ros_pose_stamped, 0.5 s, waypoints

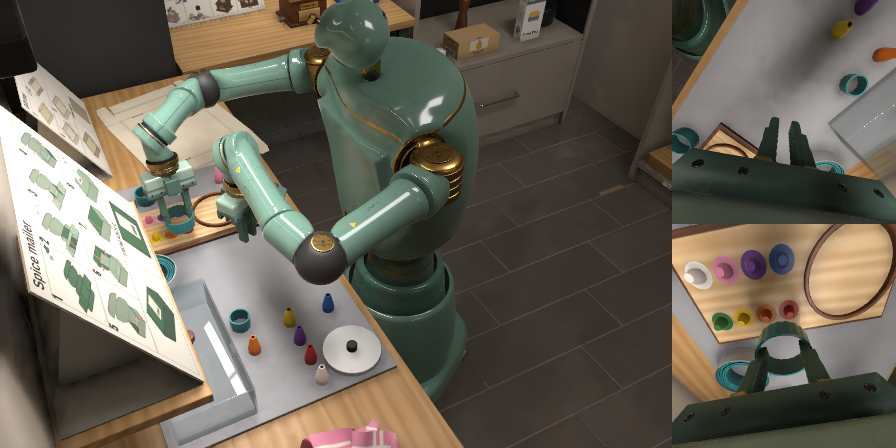R 549 -109 98, -2 20 -98, -100 -6 1, 41. L 440 58 140, -1 0 -100, 87 50 0, 15. Base. Camera 729 1056 1084, -33 -66 -67, -89 45 0
right_pose: {position: {x: 0.5495, y: -0.1094, z: 0.0983}, orientation: {x: -0.723, y: 0.684, z: 0.078, w: 0.065}}
right_gripper: {position: 0.0413}
left_pose: {position: {x: 0.4405, y: 0.0584, z: 0.1401}, orientation: {x: -0.500, y: -0.866, z: 0.000, w: 0.005}}
left_gripper: {position: 0.0154}
base: {forward: 0.0000, left: 0.0000, turn_left: 0.000}

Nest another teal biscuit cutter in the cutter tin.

right_pose: {position: {x: 0.6083, y: -0.0536, z: 0.0924}, orientation: {x: -0.579, y: 0.809, z: 0.059, w: 0.081}}
right_gripper: {position: 0.0432}
left_pose: {position: {x: 0.4405, y: 0.0586, z: 0.1400}, orientation: {x: -0.500, y: -0.866, z: 0.000, w: 0.005}}
base: {forward: 0.0000, left: -0.0001, turn_left: 0.000}
